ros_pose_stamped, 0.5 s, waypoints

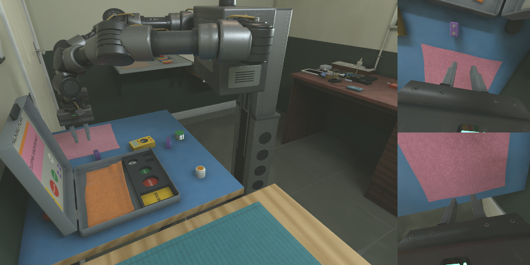R 670 -185 876, 0 0 -100, 98 20 0, 32. L 627 31 875, 0 0 -100, 98 19 0, 32. Base. Camera 399 891 1329, -23 -84 -49, -96 26 0
right_pose: {position: {x: 0.6701, y: -0.1846, z: 0.8759}, orientation: {x: -0.633, y: -0.774, z: -0.002, w: 0.001}}
right_gripper: {position: 0.0322}
left_pose: {position: {x: 0.6265, y: 0.0310, z: 0.8747}, orientation: {x: 0.635, y: 0.772, z: -0.002, w: 0.000}}
left_gripper: {position: 0.0317}
base: {forward: 0.0000, left: 0.0000, turn_left: 0.000}

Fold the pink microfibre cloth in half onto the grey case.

right_pose: {position: {x: 0.6707, y: -0.1865, z: 0.8142}, orientation: {x: -0.633, y: -0.774, z: -0.003, w: 0.001}}
left_pose: {position: {x: 0.6262, y: 0.0299, z: 0.8145}, orientation: {x: 0.635, y: 0.772, z: -0.002, w: 0.000}}
